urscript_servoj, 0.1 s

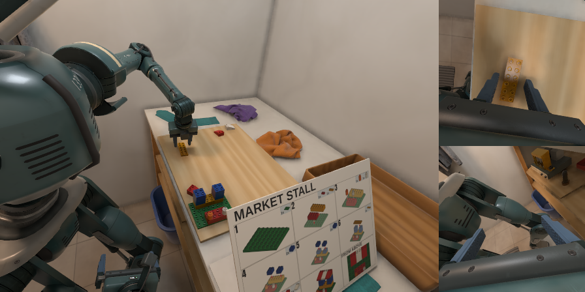R joints 3 37 -44 109 -86 75 -67, 191 -40 781, -48 77 -42, 87 36 -35, 110. L joints 81 96 -111 134 61 -85 -23, 230 431 849, -12 30 -95, 92 40 1, 49. Torso joints 394. Base. Camera 413 -305 1361, -2 82 -57, 99 8 8
servoj([0.0546, 0.6526, -0.7593, 1.9035, -1.4965, 1.3142, -1.1648]) # right
rq_move(0) # right
servoj([1.4158, 1.6724, -1.9395, 2.3341, 1.0588, -1.4818, -0.3970]) # left
rq_move(141) # left
set_torso([0.394])
set_base([0.000, 0.000, 0.0000])

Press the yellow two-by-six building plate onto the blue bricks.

servoj([1.3811, 1.6447, -1.9667, 2.3066, 1.0226, -1.4324, -0.3726]) # left
set_base([0.000, 0.000, -0.0002])
